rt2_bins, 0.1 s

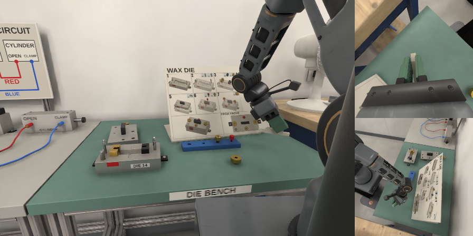R 435 -110 79, -30 -56 -77, -88 47 0, 11. Base. Camera -90 234 276, 95 -2 -30, -2 -100 -1

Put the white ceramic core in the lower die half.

0 127 134 129 129 127 143 255 128 128 128
